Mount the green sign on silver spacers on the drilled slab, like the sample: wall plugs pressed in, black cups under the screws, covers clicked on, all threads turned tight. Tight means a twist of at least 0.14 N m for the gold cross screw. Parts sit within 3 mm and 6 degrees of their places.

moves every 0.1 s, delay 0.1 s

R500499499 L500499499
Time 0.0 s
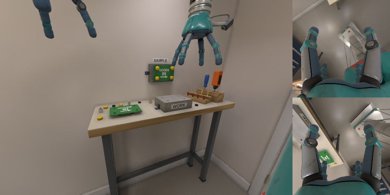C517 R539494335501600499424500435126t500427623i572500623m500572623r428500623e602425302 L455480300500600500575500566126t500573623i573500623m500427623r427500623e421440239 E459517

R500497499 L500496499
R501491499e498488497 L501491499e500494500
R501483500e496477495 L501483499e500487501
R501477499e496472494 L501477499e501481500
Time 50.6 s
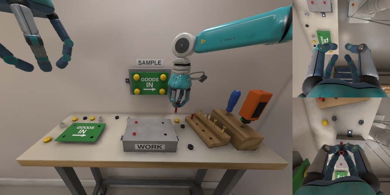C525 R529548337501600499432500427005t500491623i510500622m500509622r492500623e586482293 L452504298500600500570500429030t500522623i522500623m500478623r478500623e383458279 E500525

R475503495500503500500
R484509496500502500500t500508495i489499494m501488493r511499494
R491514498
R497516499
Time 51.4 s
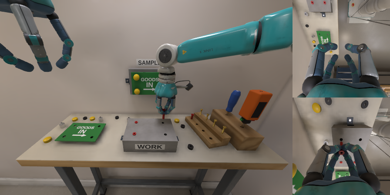C525 R519556336500600498429499430005t500492622i510500622m500509622r492500623e575486294 L452504298500600500570500429030t500522623i522500623m500478623r478500623e383458279 E500525

Ri489499494m501487493r511499494
Ri489499494m501487493r511499494
Ri489499494m501487493r511499494
Ri489499494m501487493r511499494
R500498499500501500500i489498494m501487493r511498494
Ri489498494m501487493r511498494
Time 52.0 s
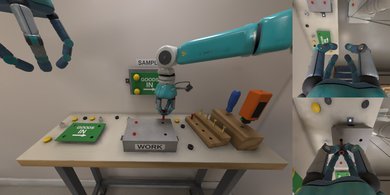C525 R519557336500600498429499430005t500491623i510500622m500509623r492500623e575487294 L452504298500600500570500429030t500522623i522500623m500478623r478500623e383458279 E500525

Ri489498494m501487493r511498494
Ri489498494m501487493r511498494
R500500499i489498494m501487493r511498494
R500505499501500501500i489498494m501487493r511498494
R501510499i489498494m501487493r511498494
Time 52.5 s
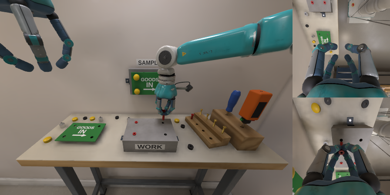C525 R519557336500600499428499431005t500491623i510500622m500509623r492500623e575487294 L452504298500600500570500429030t500522623i522500623m500478623r478500623e383458279 E500525

R501511499i489498494m501487493r511498494
R500509499i489498494m501487493r511498494
R500508499i489498494m501487493r511498494
R500508499500500501500i489498494m501487493r511498494
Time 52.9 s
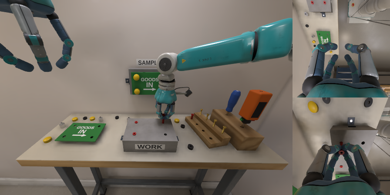C525 R519562336499600499428499431005t500491623i510500622m500509623r492500623e575490293 L452504298500600500570500429030t500522623i522500623m500478623r478500623e383458279 E500525

R500509499i489498494m501487492r511498494
R500508500500503500500i489498494m501487492r511498494
R500504500500520500500i489498494m501487492r511498494
R501503498500539500500i490498494m501488493r511498494
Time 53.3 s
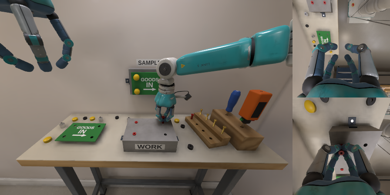C525 R519566336498600499427498432004t500491623i509500622m500509622r492500623e574492293 L452504298500600500570500429030t500522623i522500623m500478623r478500623e383458279 E500525

R501503498500547500500i490498494m501488493r511498494
R501503499500542500500t500509495i490498494m501488493r511498494
R500502499500508500500i490498495m501488493r511498494
R500502499500472500500i490498495m501488493r511498494
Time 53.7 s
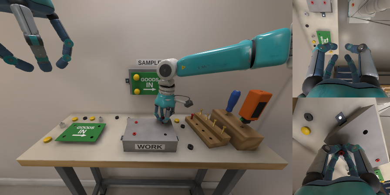C525 R519566336499600500401499486004t500492622i509500622m500509622r492500623e575493292 L452504298500600500570500429030t500522623i522500623m500478623r478500623e383458279 E500525

R500503499500455500500t500508495i490498495m501488493r511498494
R500503499500452499500i490498495m501488493r511498494
R499502498500451499500i490498495m501488494r511498494
R499502498500457499500i490498495m501488494r511498494
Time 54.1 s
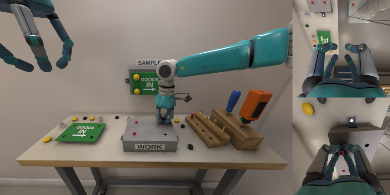C525 R519567336499600500423499436004t500491622i509500622m500509622r492500623e574493292 L452504298500600500570500429030t500522623i522500623m500478623r478500623e383458279 E500525

R500502499500492500500i489498494m501488493r511498494
R501502499500525500500i489498494m501487492r510498494
R501502499500524500500i489498494m502486492r510498494
R501502499500510500500i489498494m502487493r510498495
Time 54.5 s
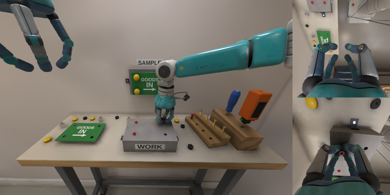C525 R518568336499600499434499425004t500492622i510500622m500509622r492500622e573492293 L452504298500600500570500429030t500522623i522500623m500478623r478500623e383458279 E500525

Rt500508496i489498494m502487493r510498494
Ri489498494m502487493r510498494
Rt500506497i492498496m501490495r508498496
R501500499t500502499i497499499m500497499r503499499
R501498499t500499500i501500500m500501500r499500500
